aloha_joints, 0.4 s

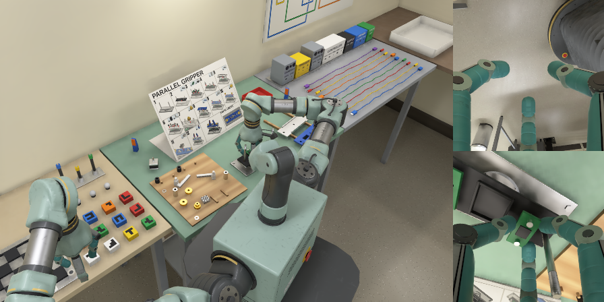R joints 106 88 -107 119 -125 108 101, 340 -467 64, 0 -1 -100, 26 96 -1, 29, tips 0 -24 147, 18 11 146, -19 11 146. L joints 140 61 -108 116 -105 131 -83, 353 321 299, 0 0 -100, 0 -100 0, 50, tips 0 33 147, 29 -16 147, -29 -17 146. Torso joints 281. Base. Camera -193 565 1130, 39 -63 -67, -84 -55 3
[2.442, 1.070, -1.878, 2.019, -1.834, 2.287, -1.447, 0.35, 0.000, 0.033, 0.147, 0.029, -0.016, 0.147, -0.029, -0.017, 0.146, 1.842, 1.536, -1.864, 2.070, -2.180, 1.877, 1.770, 0.21, 0.000, -0.024, 0.147, 0.018, 0.011, 0.146, -0.019, 0.011, 0.146, 0.281, 0.000, 0.000, 0.000]

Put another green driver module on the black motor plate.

[2.442, 1.069, -1.879, 2.018, -1.834, 2.286, -1.447, 0.36, 0.000, 0.033, 0.147, 0.029, -0.016, 0.147, -0.029, -0.017, 0.146, 1.821, 1.534, -1.874, 2.083, -2.190, 1.837, 1.805, 0.10, 0.000, -0.019, 0.145, 0.017, 0.008, 0.145, -0.018, 0.008, 0.145, 0.281, 0.000, 0.000, 0.000]
